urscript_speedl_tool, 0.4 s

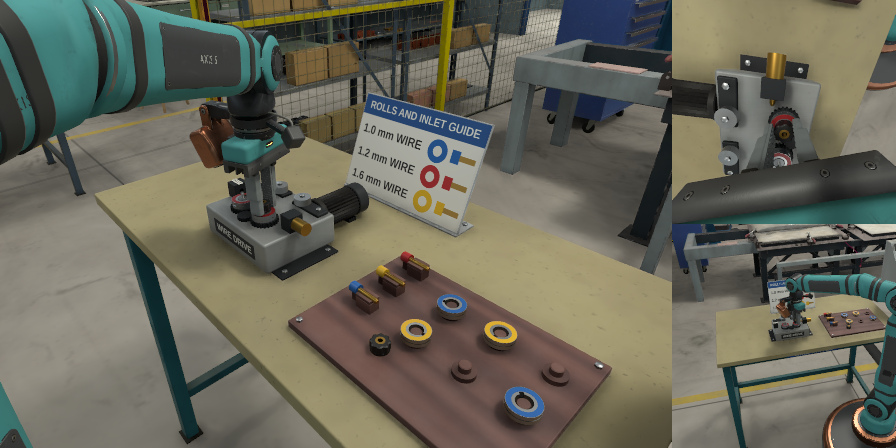R -128 360 682, 0 100 0, -47 0 -88, 25. Camera 443, -1 51 86, 100 2 0

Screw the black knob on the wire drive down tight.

speedl(in_tool([0.001, 0.000, 0.000, 0.00, 0.00, 2.08]), a=5)
rq_move(255)
